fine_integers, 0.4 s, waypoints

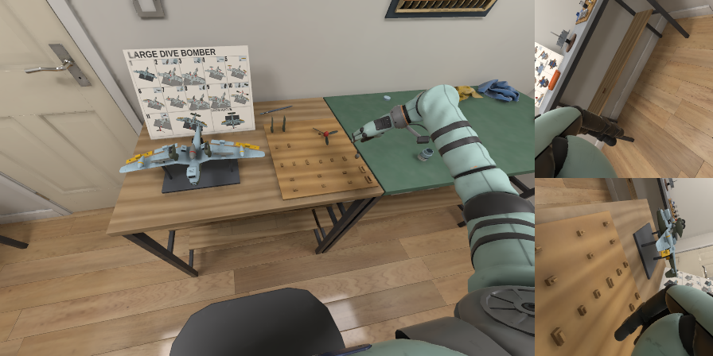R 559 -414 922, 42 1 -91, 1 100 1, 12, tips 13 22 105, 13 57 106, 6 37 63. L 147 555 904, -21 -1 -98, -15 -99 5, 81, tips 13 10 103, 18 -89 104, 3 -90 105. Base. Camera 147 -15 1339, 59 -13 -80, -18 -98 3
55862,-41410,92239,128,27118,125,1229,1283,2200,10469,1297,5694,10562,559,3684,6254,14721,55500,90359,30858,-2384,-3313,8060,1273,1034,10331,1780,-8905,10425,342,-8954,10525,0,0,0

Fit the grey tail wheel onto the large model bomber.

55966,-44864,87863,172,27095,-31,1197,1297,2180,10503,1294,5688,10559,558,3696,6258,14712,55487,90366,30868,-2383,-3317,8060,1272,1034,10331,1782,-8905,10425,342,-8954,10524,-5,-20,1
